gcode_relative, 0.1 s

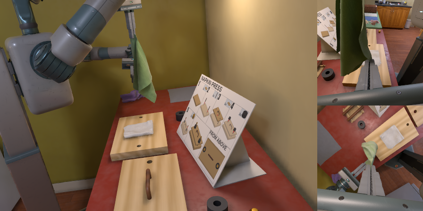R 494 -2 459, -1 5 -100, -97 -23 0, 2. L 486 52 226, -46 -77 -44, -89 43 18, 2. Base. Camera -74 -1126 565, 47 80 -36, 83 -54 -14

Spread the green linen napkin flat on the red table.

T1 G91 G1 X-4.0 Y2.8 Z-1.7 A1.2 B0.3 C-3.0 S0.0
T2 G91 G1 X3.5 Y11.7 Z4.9 A1.7 B-1.5 C-0.6 S0.0
